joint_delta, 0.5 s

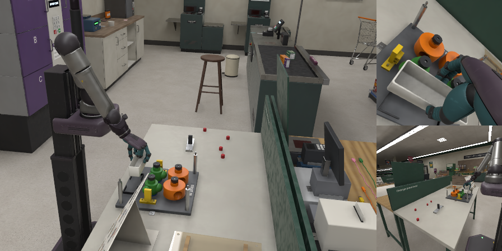R joints 90 37 44 138 -37 -10 -20, 333 -175 146, 0 0 -100, 100 0 0, 45, tips 15 15 125, 24 75 125, 6 75 125, -10 42 56, -22 41 51. Torso joints 829. Base. Camera 724 -1582 964, -11 91 -40, 99 13 4

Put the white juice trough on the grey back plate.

R451612360475479409415486t501518497i499490498m499491497r500500500l501499501 B500500500
